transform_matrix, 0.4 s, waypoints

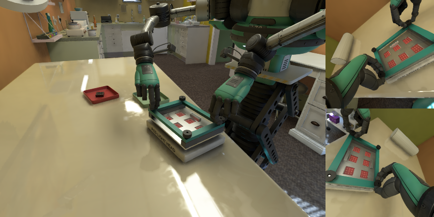R 487 -102 98, 0 0 -100, 38 92 0, 17, tips 15 29 125, 24 60 125, 7 63 125, -10 43 56, -22 42 51. L 363 92 96, -2 0 -100, -100 1 2, 16, tips 15 -30 124, 24 -62 125, 6 -61 124, -10 -43 56, -22 -42 51. Base. Camera 780 372 380, -51 -72 -47, -82 58 1
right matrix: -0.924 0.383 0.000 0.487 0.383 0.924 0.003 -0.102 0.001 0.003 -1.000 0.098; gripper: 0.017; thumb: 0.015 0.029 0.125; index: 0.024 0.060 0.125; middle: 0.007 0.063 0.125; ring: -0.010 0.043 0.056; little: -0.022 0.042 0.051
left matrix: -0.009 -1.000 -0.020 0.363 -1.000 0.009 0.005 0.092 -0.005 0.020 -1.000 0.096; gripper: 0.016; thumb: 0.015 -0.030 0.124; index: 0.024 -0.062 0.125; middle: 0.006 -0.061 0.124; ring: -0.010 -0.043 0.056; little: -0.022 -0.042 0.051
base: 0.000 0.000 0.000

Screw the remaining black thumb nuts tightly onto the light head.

right matrix: -0.895 0.445 0.007 0.489 0.445 0.895 0.007 -0.101 -0.003 0.009 -1.000 0.102; gripper: 0.001; thumb: 0.015 0.040 0.122; index: 0.023 0.055 0.123; middle: 0.006 0.055 0.123; ring: -0.011 0.044 0.056; little: -0.021 0.042 0.052
left matrix: -0.344 -0.939 -0.007 0.363 -0.939 0.344 -0.007 0.090 0.009 0.004 -1.000 0.103; gripper: 0.001; thumb: 0.018 -0.054 0.115; index: 0.022 -0.050 0.121; middle: 0.006 -0.054 0.121; ring: -0.010 -0.042 0.056
base: 0.000 0.000 -0.001
